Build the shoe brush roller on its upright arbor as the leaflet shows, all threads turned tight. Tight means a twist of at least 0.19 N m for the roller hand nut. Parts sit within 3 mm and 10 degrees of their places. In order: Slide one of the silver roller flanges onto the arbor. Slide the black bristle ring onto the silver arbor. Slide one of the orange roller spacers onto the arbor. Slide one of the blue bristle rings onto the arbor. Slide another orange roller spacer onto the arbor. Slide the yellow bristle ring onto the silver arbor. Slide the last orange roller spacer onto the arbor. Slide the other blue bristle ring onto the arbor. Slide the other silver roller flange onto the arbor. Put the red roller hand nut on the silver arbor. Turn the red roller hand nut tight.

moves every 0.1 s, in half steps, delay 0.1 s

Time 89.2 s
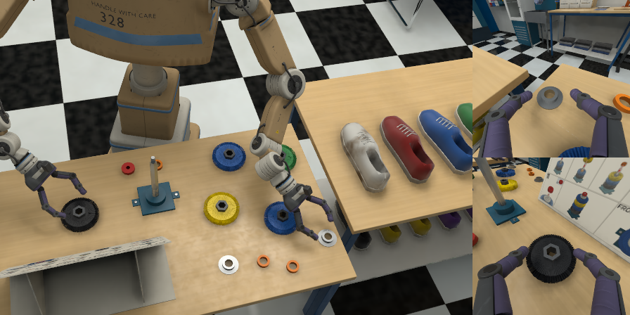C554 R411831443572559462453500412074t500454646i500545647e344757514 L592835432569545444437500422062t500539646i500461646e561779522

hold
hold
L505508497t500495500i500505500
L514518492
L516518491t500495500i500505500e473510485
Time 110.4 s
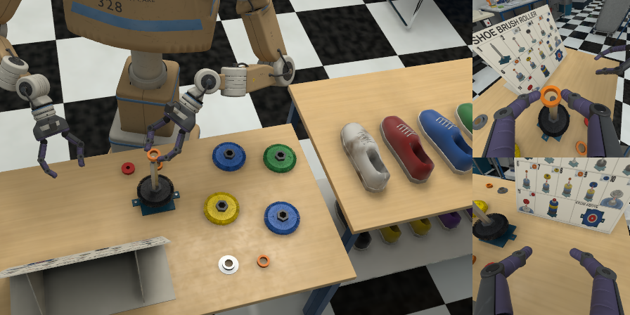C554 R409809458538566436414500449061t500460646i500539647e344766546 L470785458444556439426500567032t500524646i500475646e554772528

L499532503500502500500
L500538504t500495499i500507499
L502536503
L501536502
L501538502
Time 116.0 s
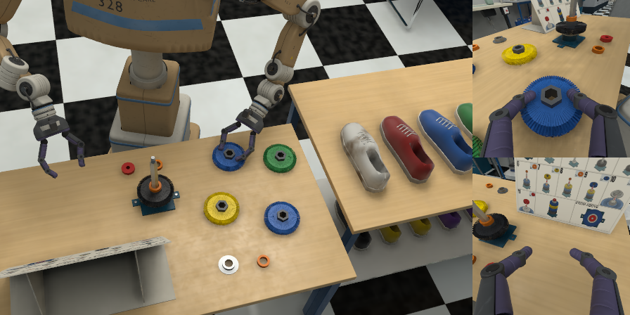C554 R409809458538566436414500449061t500460646i500539647e344766546 L525838499448550430420500559049t500533646i500468647e573754576

Lt500494500i500505500
Lt500494500i500506500
Lt500494500i500505500
Lt500494500i500505500
Lt500494500i500505500
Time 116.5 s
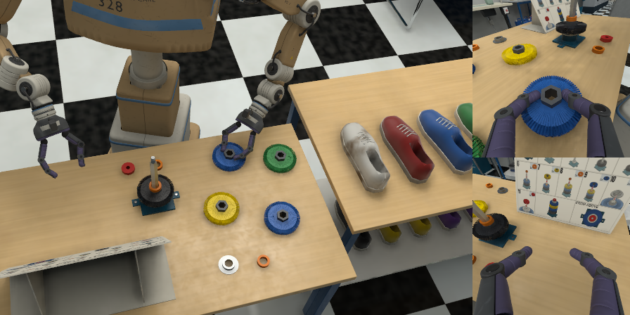C554 R409809458538566436414500449061t500460646i500539647e344766546 L525838499448550430420500559032t500524647i500475647e573753576

Lt500497499i500503499
Lt500495497i500508497
L498494501t500492496i500513495
L495468496500502500500t500495498i500508497
L489438488500504500500i500507498
L474418475500506500500
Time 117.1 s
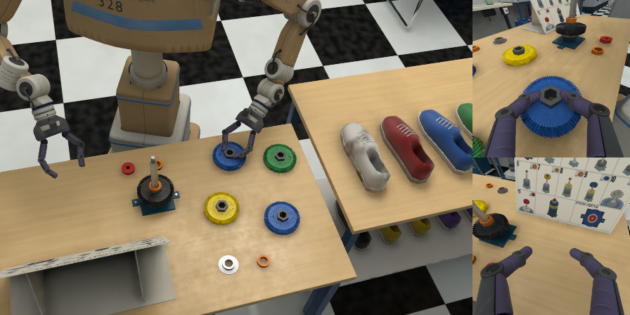C554 R409809458538566436414500449061t500460646i500539647e344766546 L525836499448550431420500560029t500522646i500477646e574752576

L463412459498508501500t500494499i500509498
L452412449498510501500t500493498i500511497
L447414443498510501500t500491498i500513497
L443420445500508500500t500490497i500514496
L440420447500508500500t500489496i500516495
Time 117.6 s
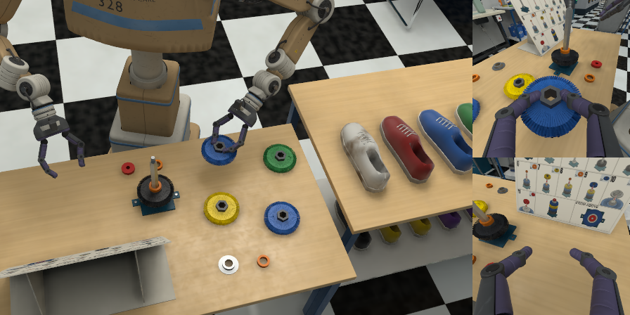C554 R409809457538566436414500449061t500460646i500539647e344766546 L514813487443550435424500565028t500522646i500477646e582746570

L436418449498508501500
L435420452498508501500
L434420457i500517495
L430418459
L427422461
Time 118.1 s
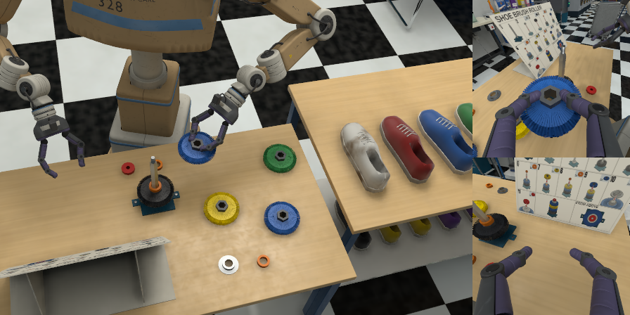C554 R409809457538566436414500449061t500460646i500539647e344766546 L497793474439550438428500570028t500521646i500477646e582752555

L423430461
L421452455
L420474449
L437502458
L458518471
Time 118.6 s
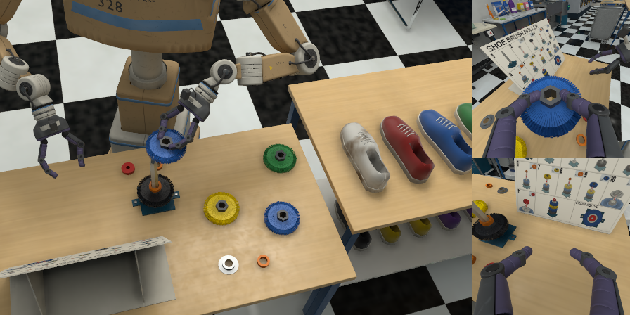C554 R409809457538566436414500449061t500460646i500539647e344766546 L476778462439550438428500570028t500521646i500477646e568764529

L480514489500502500500
L495504499
hold
hold
hold
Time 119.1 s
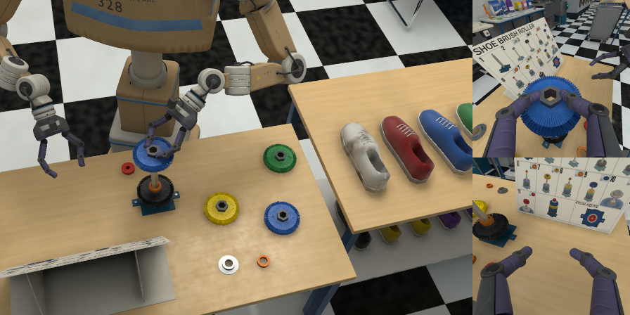C554 R409809458538566436414500449061t500460646i500539647e344766546 L470781458439550439429500571028t500521646i500477646e561768527

hold
L502496503
L504496502
hold
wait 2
L497514502
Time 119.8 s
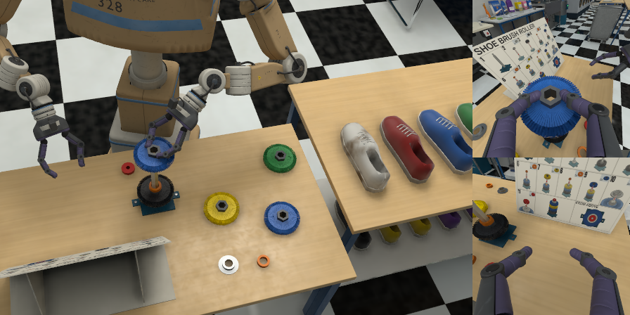C554 R409809458538566436414500449061t500460646i500539647e344766546 L470781458439550439429500571028t500521646i500477646e561768527

L497530502500498500500
L499536503
L499534503
L499532503
L499534503
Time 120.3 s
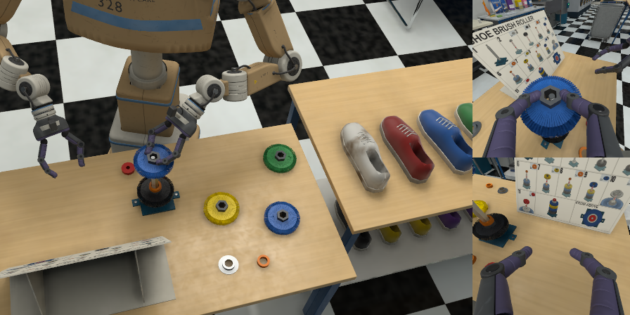C554 R409809458538566436414500449061t500460646i500539647e344766546 L470790458439550438429500570028t500521646i500477646e559771533

L502550503
L502562503
L502572503
L502578503e487508514
L502568503e488506507
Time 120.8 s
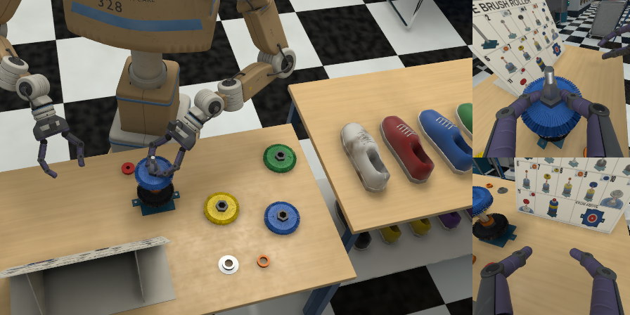C554 R409809458538566436414500449061t500460646i500539647e344766546 L469806458439550438429500570028t500521646i500477646e555774540

L502556503
L502538503
L502522503
L502510503
hold
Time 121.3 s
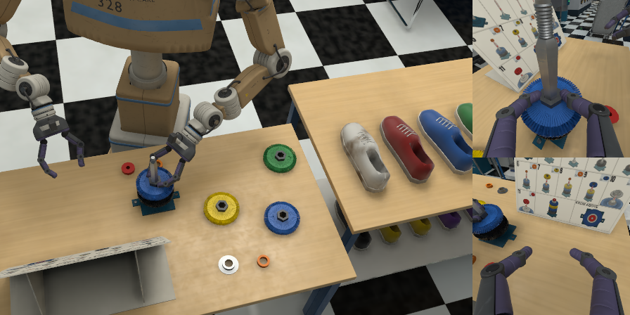C554 R409809458538566436414500449061t500460646i500539647e344766546 L469818458439550438428500570028t500522646i500477646e552775542

hold
R519506512498490501500 Lt500494499i500508498
R538514526497480499500 L504500502t500501500i500501500
R560524540496476498500 Lt500502500i500498500
R573530546496474498500 L506498506t500504500i500496500
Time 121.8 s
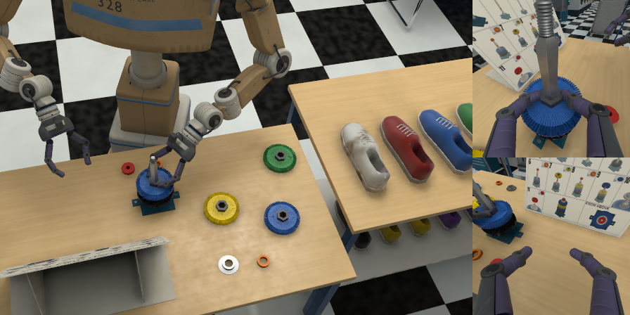C554 R414811461544565439419500441061t500460646i500539647e344766546 L470818458439550438428500570030t500523646i500477647e552775542

R577532550495472496500 L522488518500498500500t500510500i500489500
R579534554497470495500 L540476525500492500500t500518500i500485500
R579532554498470497500 L564470519502486499500t500514500
R578534556498468497500 L584476502502480499500t500506500i500494500
R578534556498468497500 L589488479502476499500
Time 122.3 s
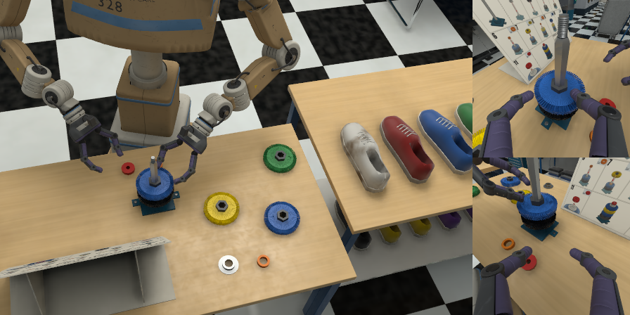C554 R437821475562562451438500422061t500460646i500539647e352772549 L481814461445551434423500564062t500540646i500462647e559772547

R578532555498468497500 L586500460499476498500
R576534551498468497500 L584510449501476497500
R572536544499470498500 L581514444502476499500
R557536532499474498500 L580514443502474499500e505496476
R542532517499480498500 L580516443502474499500
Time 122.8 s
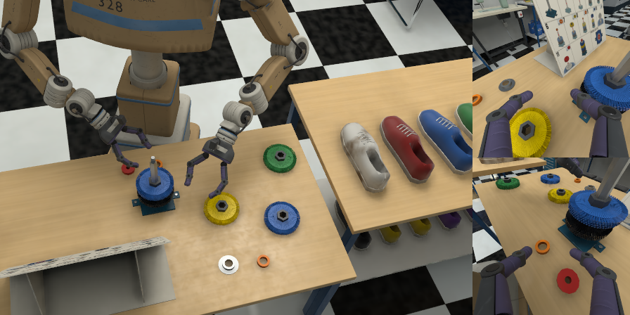C554 R458831488575559470463500407061t500460646i500539647e363775545 L504816448461552424411499546062t500540646i500461647e565769548

R520518507500488500500 L577518445501476497500
L578520446502476496500
L579520448503476498500
L579522448503476498500
L578524451503476498500
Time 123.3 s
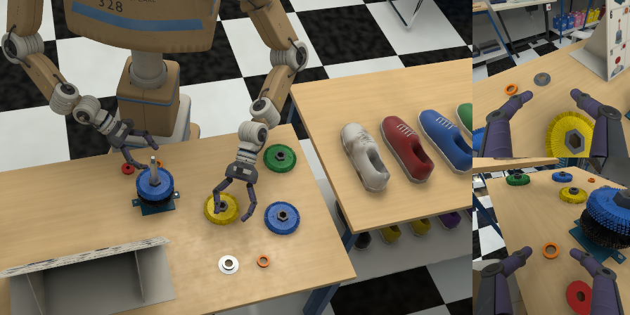C554 R462835489577559475470500405061t500460646i500539647e368776542 L526822432479554419403499525062t500540646i500461647e564769541

L578526451503476498500
L575528450504474500500
L569532451504474500500e475502445
L548532459503478498500
L529528467503482498500
